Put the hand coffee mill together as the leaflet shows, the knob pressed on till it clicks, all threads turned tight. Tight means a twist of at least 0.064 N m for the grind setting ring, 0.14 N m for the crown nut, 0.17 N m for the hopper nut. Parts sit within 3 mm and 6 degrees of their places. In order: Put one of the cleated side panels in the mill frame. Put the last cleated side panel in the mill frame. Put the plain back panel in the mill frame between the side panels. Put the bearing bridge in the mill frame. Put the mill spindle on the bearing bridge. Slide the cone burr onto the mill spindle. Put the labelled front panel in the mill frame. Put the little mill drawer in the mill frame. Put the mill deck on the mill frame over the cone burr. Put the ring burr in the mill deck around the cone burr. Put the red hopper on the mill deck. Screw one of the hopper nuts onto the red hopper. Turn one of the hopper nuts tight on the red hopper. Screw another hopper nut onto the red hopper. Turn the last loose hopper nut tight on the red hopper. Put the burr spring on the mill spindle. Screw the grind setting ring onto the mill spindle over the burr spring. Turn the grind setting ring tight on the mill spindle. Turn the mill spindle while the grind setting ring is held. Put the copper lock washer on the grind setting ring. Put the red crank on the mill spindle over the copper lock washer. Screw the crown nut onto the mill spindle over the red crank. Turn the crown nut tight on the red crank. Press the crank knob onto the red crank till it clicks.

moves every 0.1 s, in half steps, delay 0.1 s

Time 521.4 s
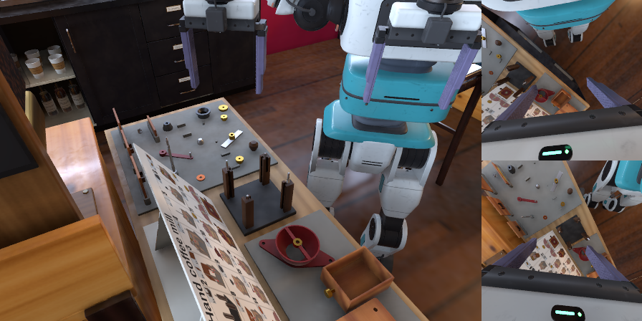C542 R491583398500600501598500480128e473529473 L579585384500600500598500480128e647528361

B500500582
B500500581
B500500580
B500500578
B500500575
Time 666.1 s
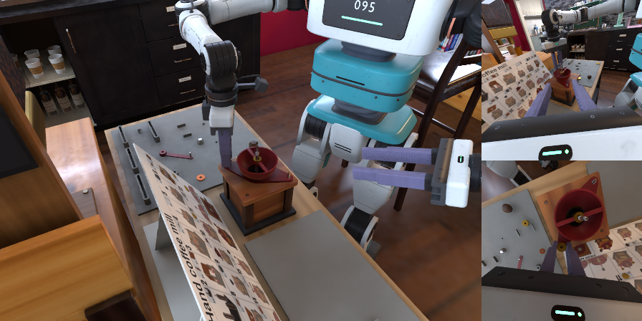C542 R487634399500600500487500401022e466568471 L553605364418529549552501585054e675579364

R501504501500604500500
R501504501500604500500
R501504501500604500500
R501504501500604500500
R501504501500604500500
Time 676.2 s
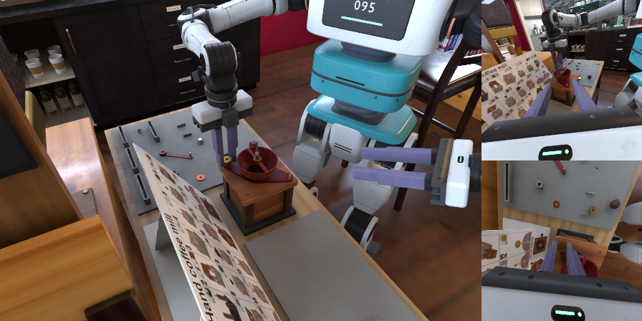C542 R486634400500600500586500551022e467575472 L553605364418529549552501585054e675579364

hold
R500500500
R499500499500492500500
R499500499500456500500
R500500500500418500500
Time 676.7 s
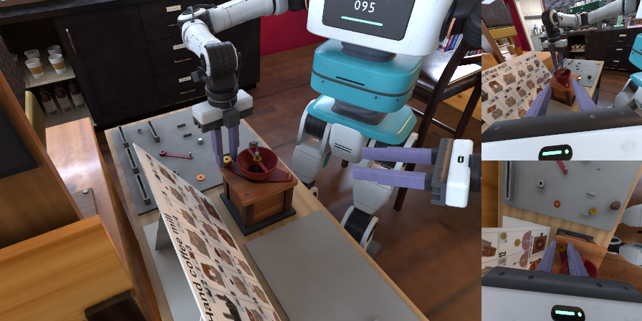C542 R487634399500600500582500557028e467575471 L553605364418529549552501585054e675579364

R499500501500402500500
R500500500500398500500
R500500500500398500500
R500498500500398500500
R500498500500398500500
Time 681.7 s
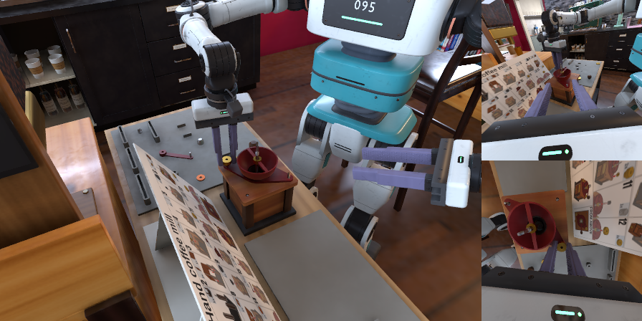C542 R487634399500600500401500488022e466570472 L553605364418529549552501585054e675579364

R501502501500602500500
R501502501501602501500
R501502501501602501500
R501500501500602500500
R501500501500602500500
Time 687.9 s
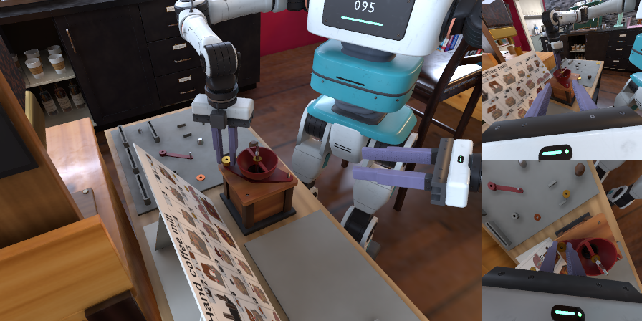C542 R487634400500600500597500476022e466568472 L553605364418529549552501585054e675579364

R500500500500594500500
R500500500500602500500
R500500500500602500500
R500500500500602500500
R500500500500602500500
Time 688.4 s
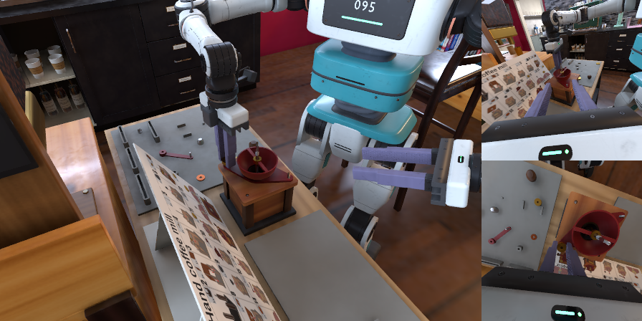C542 R487634400500600500550500413022e466568472 L553605364418529549552501586054e675579364

R500500500500602500500
R499500501500604500500
R499500501500604500500
R499500501500602500500
R499500501500602500500e499496501
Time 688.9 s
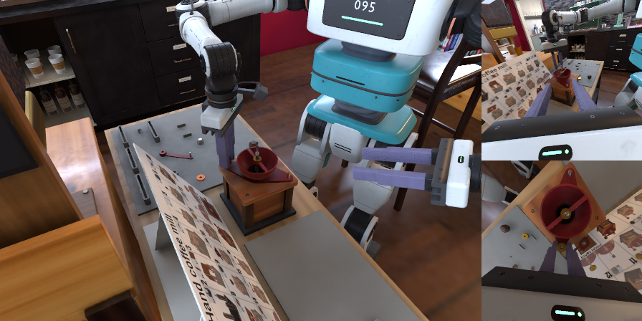C542 R487634399500600500455500411022e466569472 L553605364418529549552501585054e675579364

R499500501500602500500
R500500503500602500500
R500500503500604500500
R500500503500604500500
R500500503501602501500
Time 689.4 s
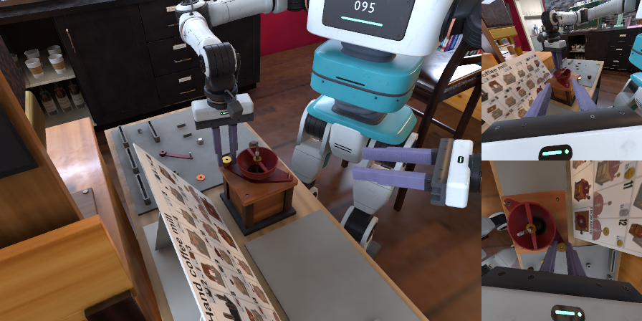C542 R487634399500600500401500488022e466570472 L553605364418529549552500585054e675579364

R502500504501602501500
R502500504500602500500
R502500504500602500500
R503500503500602500500
R503500503500602500500
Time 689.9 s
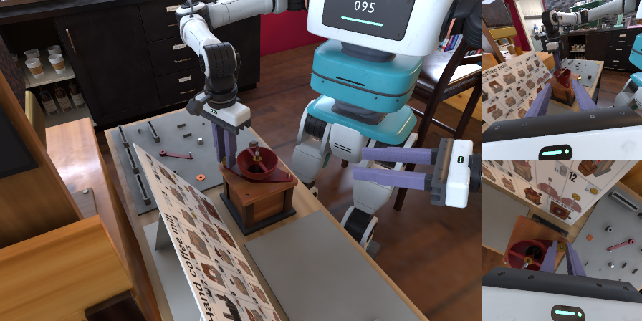C542 R486634399500600500435500576022e466571472 L553605364418529549552501585054e675579364

R503500503500602500500
R503500503501602499500
R504500501501602499500
R504500501500602500500
R503500500500602500500
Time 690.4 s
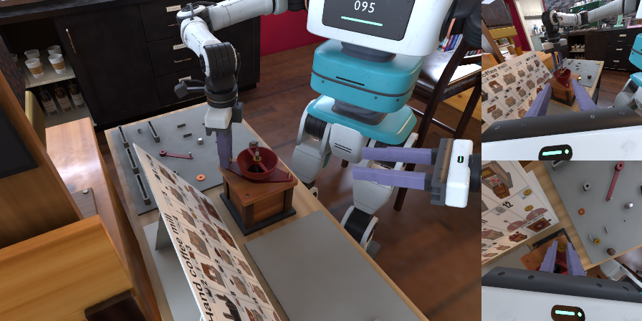C542 R486634399500600500527500596022e467573472 L553605364418529549552501585054e675579364

R503500500500602500500
R503500500500580500500
R503500500500538500500
hold
hold
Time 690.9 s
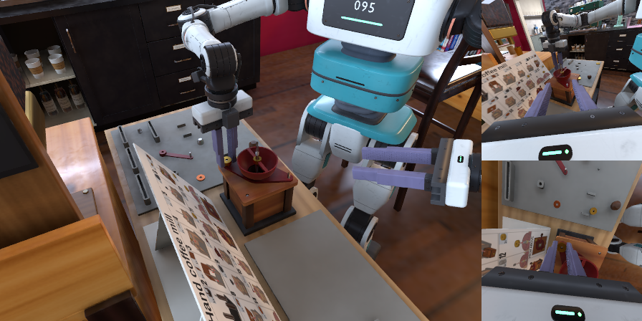C542 R486634400499600500586500552022e467575472 L553605364418529549552501585054e675579364

R503500500500498500510
R503500500500498500506
hold
hold
hold
R499500499500500500500
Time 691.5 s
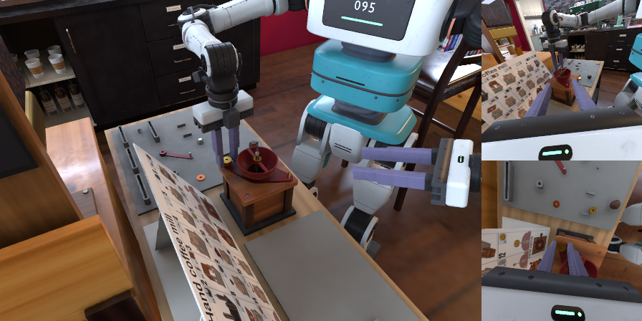C542 R487634400500600500586500552028e467575471 L553605364418529549552501585054e675579364

R499500499500494500500
R500500500500456500500
R500500500500416500500
R500500500500400500500
R499500501500398500500
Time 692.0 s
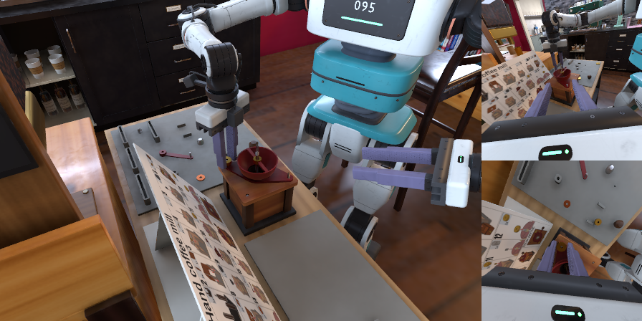C542 R487634399500600500556500583028e467575471 L553605364418529549552501585054e675579364

R499500501500398500500
R500498500500398500500
R500498500500398500500
R500500500500398500500
R500502500501398499500
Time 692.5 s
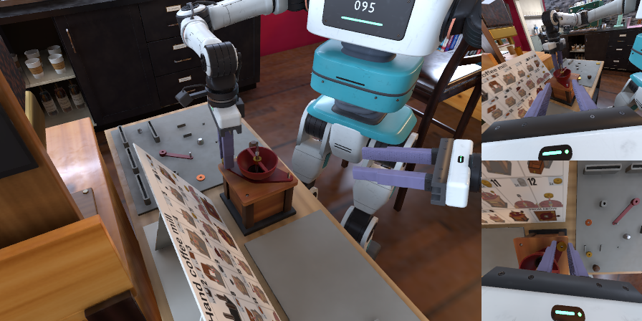C542 R487634400500600500463500593028e467573472 L553605364418529549552501585054e675579364

R500500500501398499500
R499500499500398500500e499486499
R500500500500398500500
R500500500500398500500
R500500500500398500500
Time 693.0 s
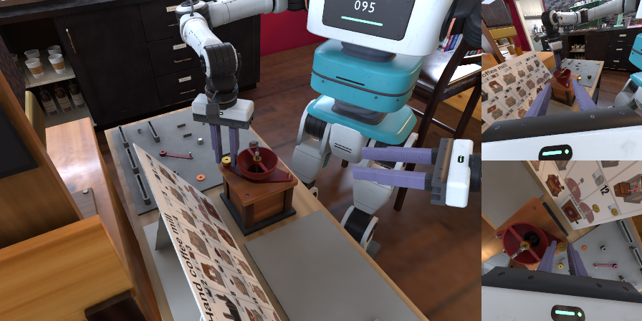C542 R487634400500600501402500521028e466570471 L553605364418529549552501585054e675579364

R500500500500398500500
R500500500500398500500
R500500500500398500500
R500500500501398499500
R500500500501398499500
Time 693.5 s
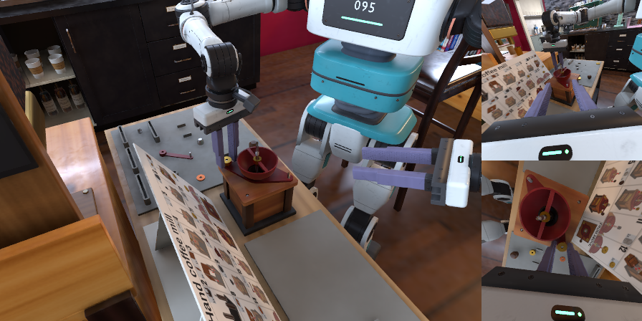C542 R487634400499600500428500430028e466569472 L553605364418529549552501585054e675579364

R500500500500398500500
R500500500500398500500
R500500500500398500500
R500500500501398499500
R500500500501396499500
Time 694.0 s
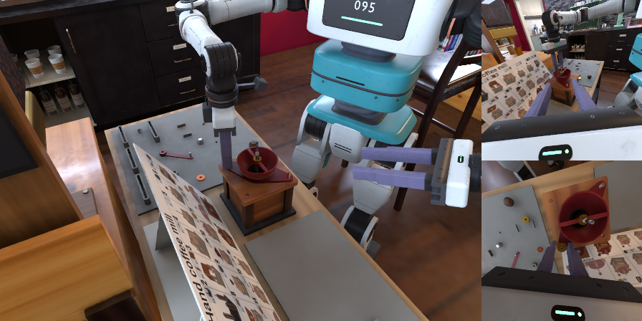C542 R487635400500600500518500402028e466568472 L553605364418529549552501585054e675579364

R500498500500396500500
R500498500500398500500
R500500500500398500500
R500502500500406500500
R500500500500442500500
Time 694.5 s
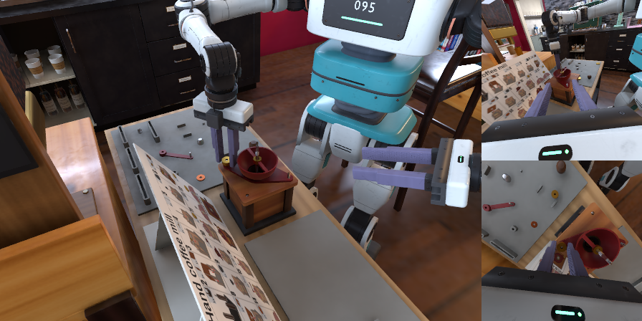C542 R487634400500600500592500460028e466567472 L553605364418529549552501585054e675579364

R500500500500480500500
hold
R500500500500500500489
hold
hold
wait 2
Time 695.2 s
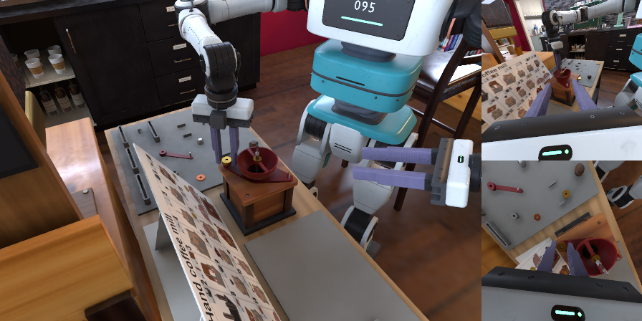C542 R487634400500600500597500476024e466567472 L553605364418529549552501585054e675579364

hold
R500500500500508500500
R500500500500544500494
R500500500500582500500
R500500500500600500500
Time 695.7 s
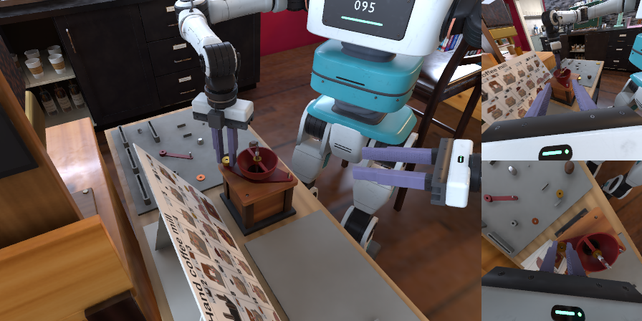C542 R487634400500600500589500454022e466567472 L553605364418529549552501585054e675579364

R500500500500604500500
R500500500500604500500e500498500
R500500500500602500500
R500500500500602500500
R500500500500604500500
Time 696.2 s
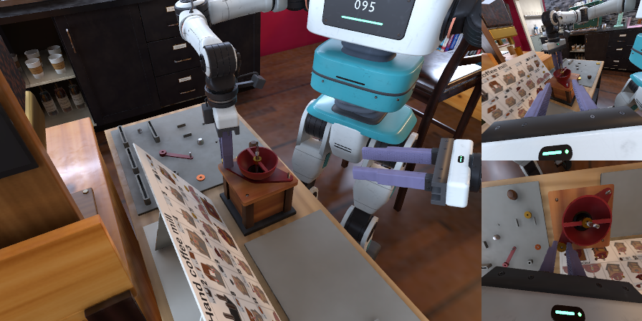C542 R487634399500600500511500401022e466568472 L553605364418529549552501585054e675579364

R499500501501604501500
R499500501501604501500
R499500501500604500500
R499500501500604500500
R500500503500602500500
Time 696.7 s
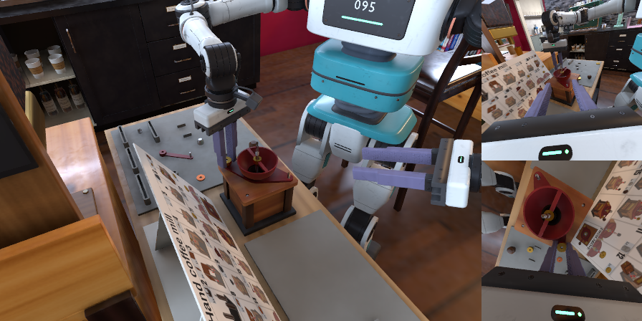C542 R487634399500600500423500436022e466569472 L553605364418529549552501585054e675579364

R500500503500602500500
R500500503500604500500
R500500503500604500500e499498501
R500500503500604500500
R500500503500604500500
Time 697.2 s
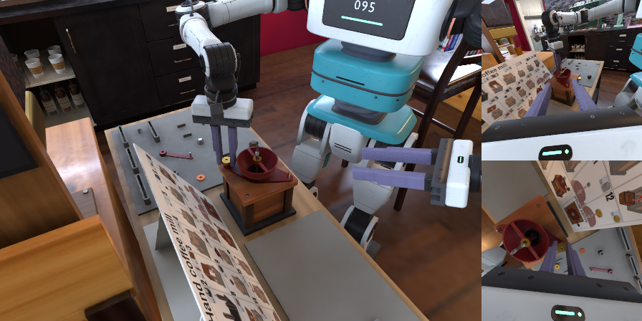C542 R486634399500600500405500530022e466570472 L553605364418529549552500585054e675579364

R503500503500602500500
R503500503500602500500
R503500503500604500500
R501500501501604499500
R501500501501604499500
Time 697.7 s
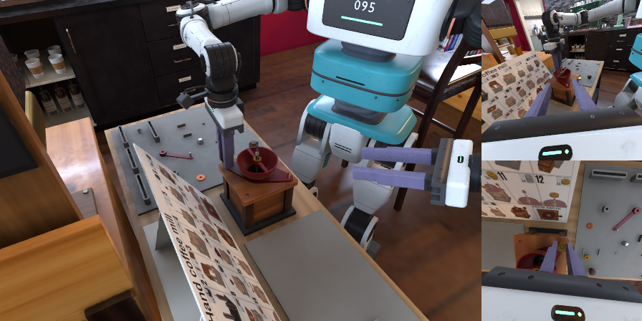C542 R486634399499600500471500596023e466572472 L553605364418529549552501585054e675579364

R501500501500606500500
R500500500500608500500
R499500501500600500500
R499500501500560500492
R500500503500522500500
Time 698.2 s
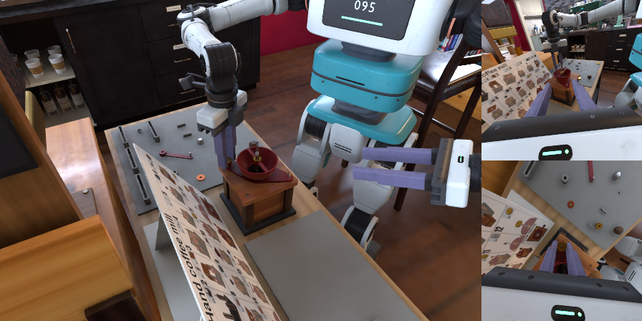C542 R487634399500600500559500581024e467574472 L553605364418529549552501585054e675579364

hold
hold
R501500501503502500504
hold
hold
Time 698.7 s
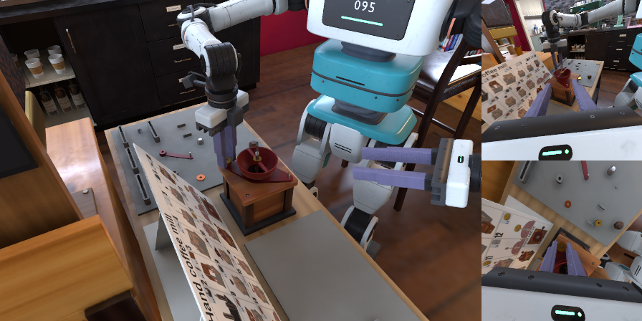C542 R487634399500600500563500578023e467574472 L553605364418529549552501585054e675579364

R501500501500500500510
R501500501500500500505
hold
hold
hold
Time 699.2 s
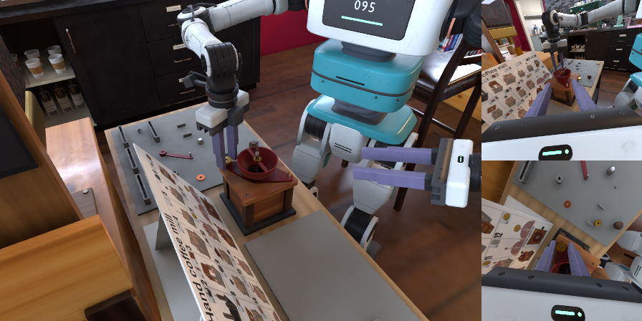C542 R487634400499600500563500578033e467574472 L553605364418529549552501585054e675579364

hold
R500498500
R500484500
R500468500500498500523
R500464503500488500500
R500468506500476500500
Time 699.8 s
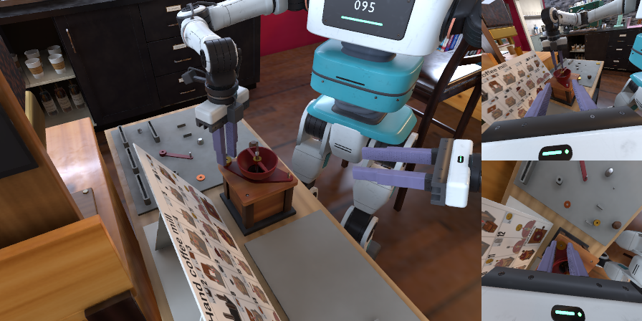C542 R487631400499600500562500578028e467573471 L553605364418529549552501585054e675579364

R500476508500468500500
R502484507500464500500
R503488508501462499500
R502490510501462499500
R500490508500462500500
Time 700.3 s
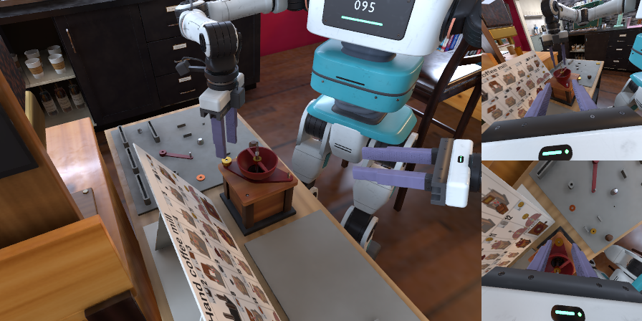C542 R487625402500600500536500593051e466570472 L553605364418529549552501585054e675579364

R500492508500462500500
R502494510500462500500
R502496510500462500500
R503496508500462500500
R503496508500462500500
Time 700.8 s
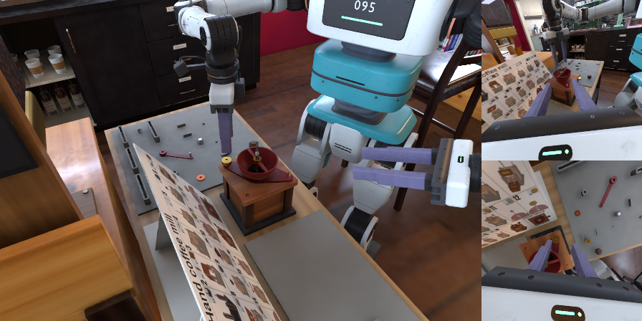C542 R487623404500600500500500600051e465569475 L553605364418529549552501585054e675579364

R502498510500462500500
R502498510500462500500
R500498508501462499500
R500498508501462499500
R500500508500462500500
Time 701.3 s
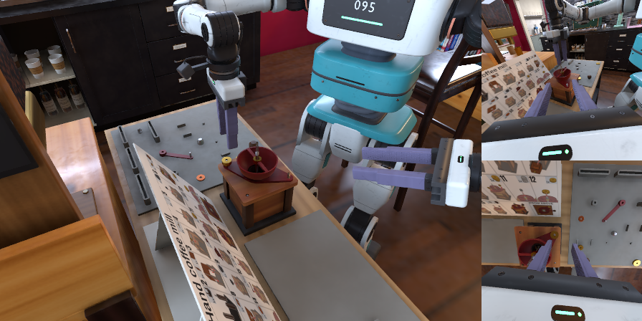C542 R488622407500600500463500593051e464568476 L553605364418529549552501585054e675579364

R502500510500462500500
R502502510500462500500
R503502508500462500500
R503502508500462500500
R502504510500462500500
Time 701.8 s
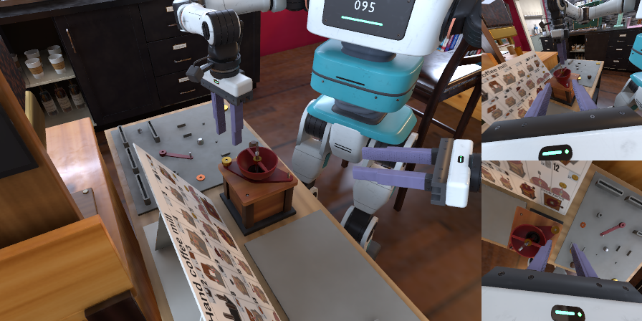C542 R489622409500600500432500573051e463568479 L553605364418529549552501585054e675579364

R502504510500462500500
R500504508500462500500
R500506508500462500500
R502506510500462500500e498496509
R502506510500462500500e498496509
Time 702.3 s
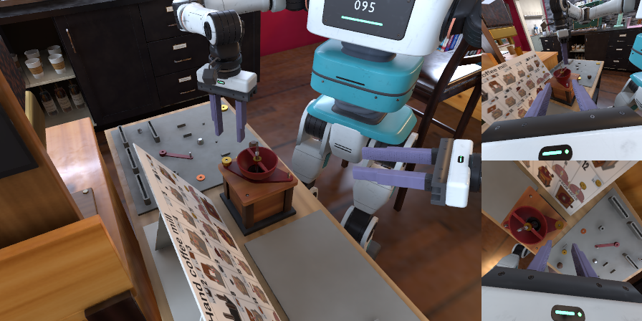C542 R489623412500600500410500543051e463569481 L553605364418529549552501585054e675579364

R502506507500462500500e499498504
R503508508501462499500
R502508510501462499500
R501510511500462500500
R502512510500464500500
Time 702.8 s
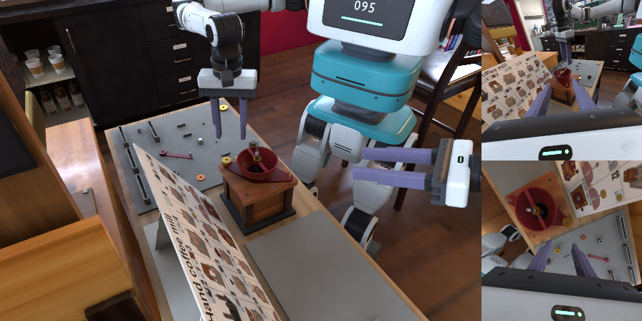C542 R490625414500600500400500507051e462568483 L553605364418529549552501585054e675579364

R503512508500462500500
R502512507500462500500
R500512508500462500500
R502512510500462500500
R502514510500462500500
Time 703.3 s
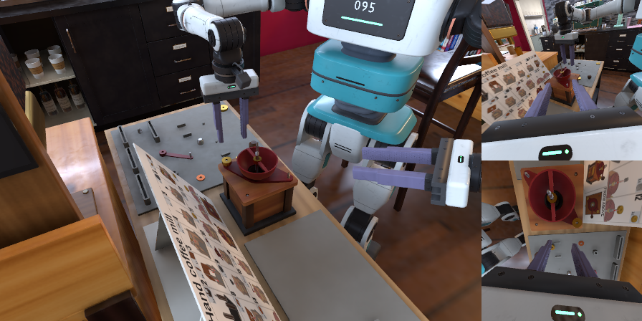C542 R490629417500600500404500471051e462570486 L553605364418529549552501585054e675579364

R500514508500462500500
R500512508500462500500
R502512510500462500500
R502514510500462500500
R502514510501462499500
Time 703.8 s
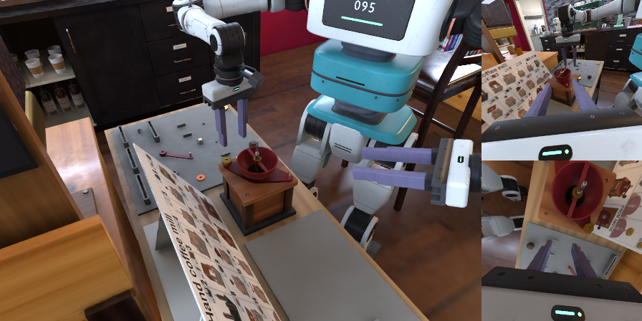C542 R490632419500600500422500438051e461571488 L553605364418529549552501585054e675579364

R502512510501462499500
R503512508500462500500
R502512507500462500500
R500512508500462500500
R502514510500464500500
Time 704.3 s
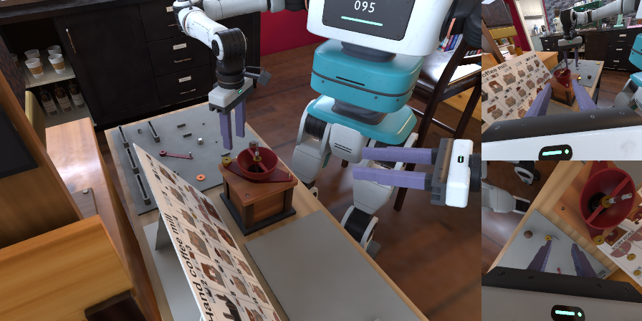C542 R491636422500600500450500414051e461572490 L553605364418529549552501585054e675579364

R502514510500464500500
R502512510500462500500
R502512510500462500500
R500514508500462500500
R500514508500462500500
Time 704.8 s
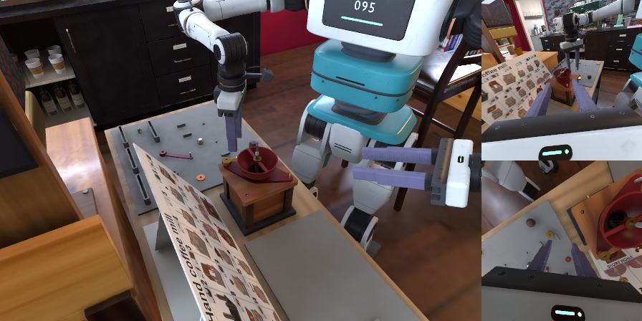C542 R491639424500600500484500401051e461573493 L553605364418529549552501585054e675579364

R502512510500462500500e500494503
R502512510500462500500
R500512508500462500500
R502514510501462499500
R503512508500462500500
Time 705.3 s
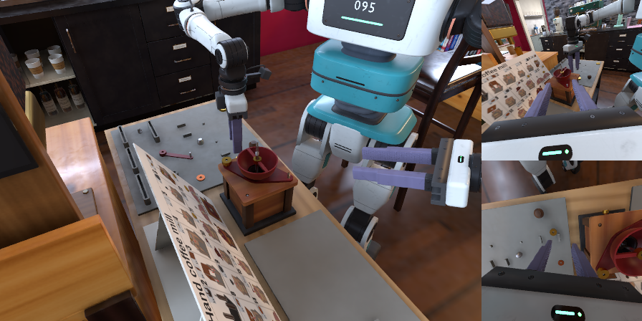C542 R492643427500600500521500402051e461573495 L553605364418529549552501585054e675579364

R503512508500462500500
R502512510500462500500
R502514510500462500500
R500514508500462500500
R500512508501462501500
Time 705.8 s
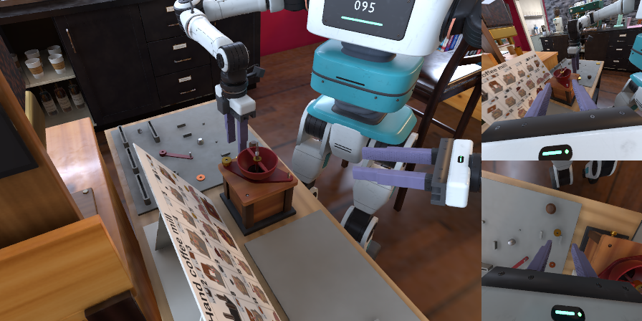C542 R492647430500600500555500417051e461574497 L553605364418529549552501585054e675579364

R502512510501462501500
R502514510501462499500
R502514510501462499500
R502512510500462500500
R502512507500462500500
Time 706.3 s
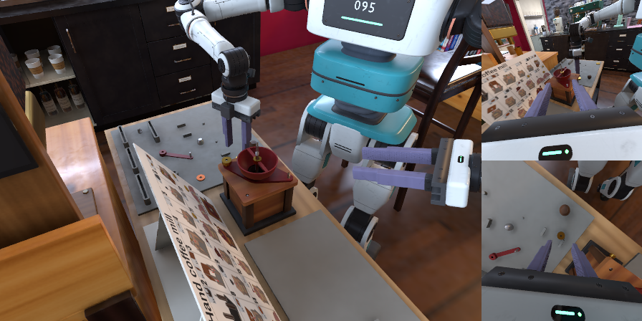C542 R493650432500600501582501443051e461575499 L553605364418529549552501585054e675579364

R502512507500466500500
R500508506500478500500
hold
hold
hold
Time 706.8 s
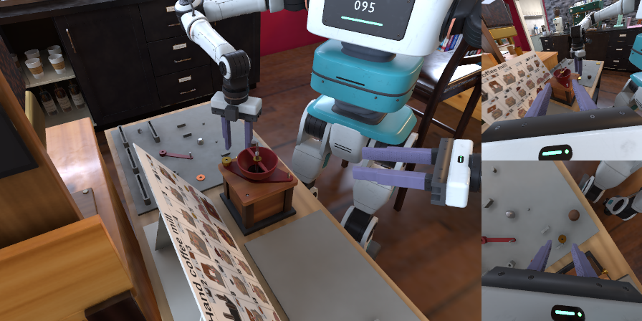C542 R493653434500600501594501465051e461575500 L553605364418529549552501585054e675579364

R502504504500484500500
R502512507500468500500
R500516508500466500500
R500518508500470500500
R502520507500478500500
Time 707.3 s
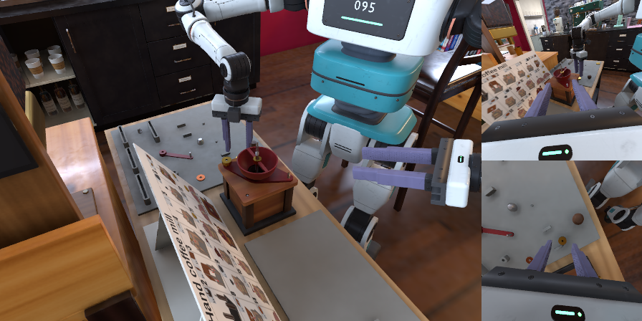C542 R493655435499600501598501482051e461575501 L553605364418529549552501585054e675579364

R502520504500486500500
R500512500
hold
hold
hold
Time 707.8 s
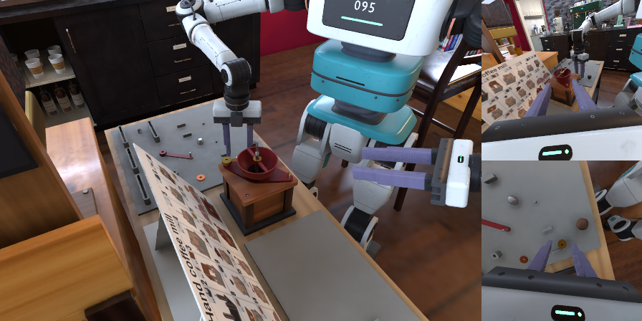C542 R494659436499600501600501494051e461577501 L553605364418529549552501585054e675579364

R501516499
R503530497499500499500
R501530499
R500522500
R500512500
